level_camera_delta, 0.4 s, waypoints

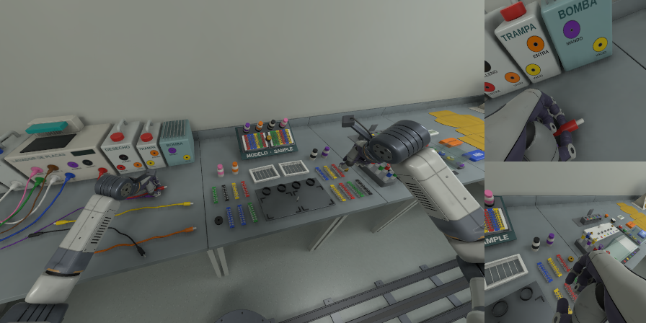R 342 384 399, -21 96 19, 67 0 74, 13, tips 17 28 106, 17 66 108, 6 44 74, -10 40 66, -22 39 60. L -359 573 429, 27 96 11, 37 0 -93, 0, tips 18 -35 105, 19 -58 108, 7 -44 70, -10 -40 61, -21 -40 56. Base. Head 0 43. Camera 580, 0 68 73, 100 0 0

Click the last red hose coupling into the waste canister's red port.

R500500500t500500499i500500499m500500500r500500500l500500500 L465442496500499500499t504472479i507529476m500500495r500499495l500499497 B500500500
